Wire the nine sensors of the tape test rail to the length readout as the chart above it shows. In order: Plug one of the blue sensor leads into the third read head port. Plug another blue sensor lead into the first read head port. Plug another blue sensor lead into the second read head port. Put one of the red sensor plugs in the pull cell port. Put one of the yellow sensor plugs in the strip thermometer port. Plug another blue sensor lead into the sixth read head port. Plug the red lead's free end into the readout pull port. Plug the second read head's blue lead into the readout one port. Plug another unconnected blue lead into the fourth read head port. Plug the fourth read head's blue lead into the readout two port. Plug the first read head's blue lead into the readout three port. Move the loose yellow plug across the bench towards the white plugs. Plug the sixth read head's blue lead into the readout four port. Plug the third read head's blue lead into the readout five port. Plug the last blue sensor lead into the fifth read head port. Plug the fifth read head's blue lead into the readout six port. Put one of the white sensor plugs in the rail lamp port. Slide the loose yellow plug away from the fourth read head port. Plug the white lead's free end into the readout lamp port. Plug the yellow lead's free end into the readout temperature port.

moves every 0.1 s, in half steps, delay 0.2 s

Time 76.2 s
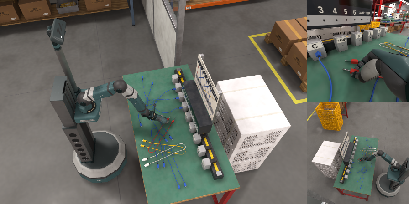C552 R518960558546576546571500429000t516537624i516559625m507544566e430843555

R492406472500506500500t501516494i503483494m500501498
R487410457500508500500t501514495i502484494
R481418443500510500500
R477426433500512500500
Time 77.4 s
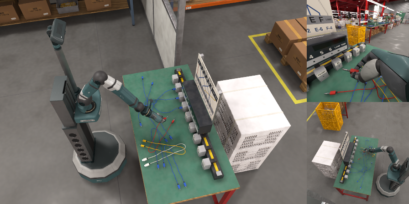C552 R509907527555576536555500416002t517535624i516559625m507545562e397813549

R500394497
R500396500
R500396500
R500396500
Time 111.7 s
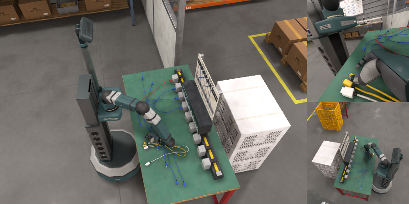C552 R473959505424563486482500598016t515525625i516569626m506544574e471864518

R503500489t500499500
R503496497t502500500
R510482502500498500500
R521468505500494497500t502500500
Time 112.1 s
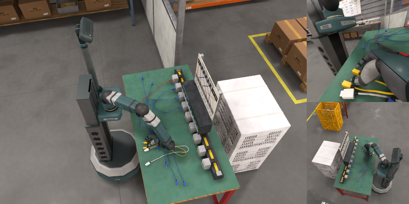C552 R474960502423563488485500599017t513524625i516569626m506544574e470865516

R541466508500488494500
R553474512502484493500t501500500
R549484511503486494500
R532490508502492496500
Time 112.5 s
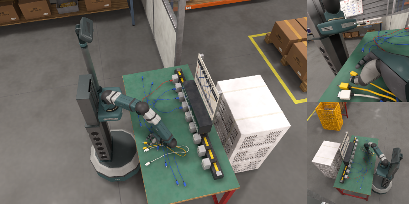C552 R482953504427566483478500597017t515524625i516569626m506544574e472863520

R517494503500496497500
R508498503
R503500500
hold
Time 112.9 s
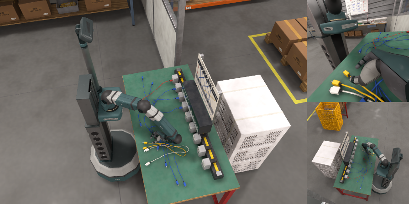C552 R487952505429567480473500596017t515524625i516569626m506544574e474863523

hold
hold
R480506500500502500500
R458512499501506499500
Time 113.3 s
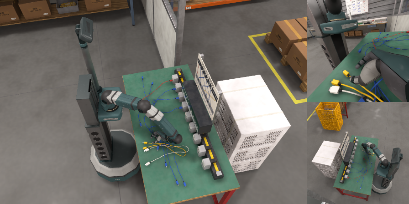C552 R487952505429567480473500596017t515524625i516569626m506544574e474863523

R443516499500508497500
R442520497500508497500
R459526498500506497500
R477530497501504499500
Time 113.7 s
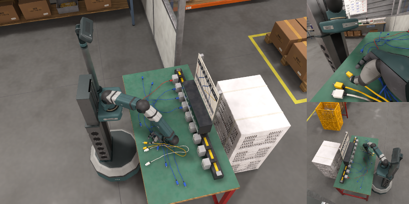C552 R476955504429569484478500598017t515524625i516569626m506544574e470859519

R492526500
R499520501
R501512501
R500508500
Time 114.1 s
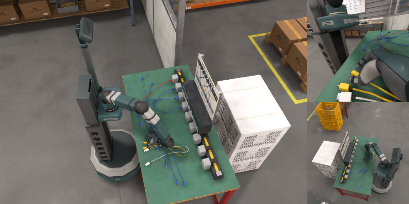C552 R473961504429569486480500598017t515524625i516569626m506544574e470861518

R500504500
hold
hold
Rt499505500i500494500
hold
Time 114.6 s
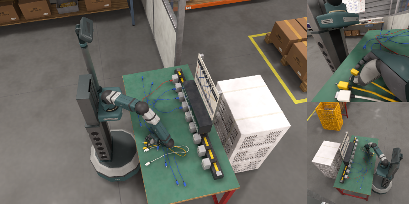C552 R474962504429569485480500598017t516525625i516569626m506544574e470862518

Rt499506500i500494500
Rt499505500i500493500
Rt499505500i500493500
Rt498505499i500492499
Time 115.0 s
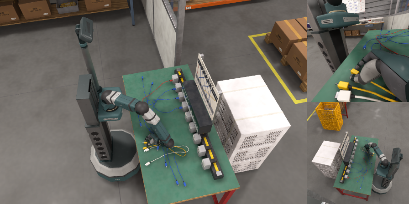C552 R473962504429569486480500598007t517530625i516562626m506544574e470862518

Rt499506499i501492499
Rt499507498i501491497
Rt501519493i503480492m500500497
Rt502531486i505470484
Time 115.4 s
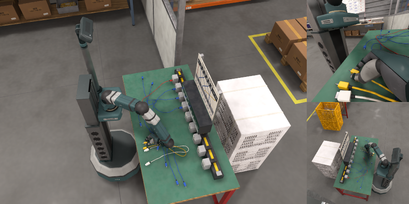C552 R473962504429569486480500598004t516532625i516558626m506544574e470862518

Rt503533485i507468483m500500497
Rt503532485m500500497
Rm500500497
Rm500500497
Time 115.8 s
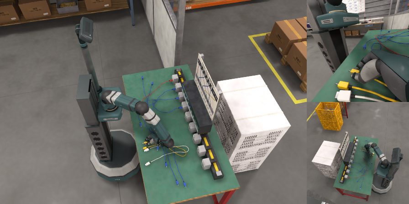C552 R473962504429569486480500598001t516534624i516557626m506544570e470862518

Rm500500497
R500486500
R500460500m500500497
R504428504492504500500t503529487i506470484m500500497
